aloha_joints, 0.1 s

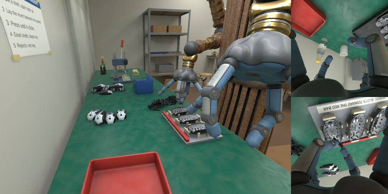R joints -11 -35 -19 116 -8 -65 -9, 284 -17 107, 26 19 -95, 76 57 32, 16, tips 0 -18 179, 138 0 163, 0 17 179, -139 0 163. L joints 10 -20 17 126 3 -80 -25, 440 472 248, 38 24 -89, -92 6 -38, 72, tips 0 46 179, 146 0 158, 0 -46 179, -146 0 158. Torso joints 627. Camera 651 645 401, -23 -91 -35, -97 25 -1
[0.171, -0.353, 0.304, 2.201, 0.051, -1.395, -0.442, 0.37, 0.000, 0.046, 0.179, 0.146, 0.000, 0.158, 0.000, -0.046, 0.179, -0.146, 0.000, 0.158, -0.191, -0.608, -0.338, 2.028, -0.145, -1.127, -0.164, 0.08, 0.000, -0.018, 0.179, 0.138, 0.000, 0.163, 0.000, 0.017, 0.179, -0.139, 0.000, 0.163, 0.627]

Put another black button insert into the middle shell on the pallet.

[0.171, -0.353, 0.304, 2.201, 0.050, -1.395, -0.442, 0.37, 0.000, 0.045, 0.179, 0.145, 0.000, 0.158, 0.000, -0.046, 0.178, -0.146, 0.000, 0.158, -0.129, -0.580, -0.413, 2.004, -0.208, -1.188, -0.049, 0.06, 0.000, -0.016, 0.179, 0.138, 0.000, 0.163, 0.000, 0.015, 0.178, -0.140, 0.000, 0.162, 0.627]
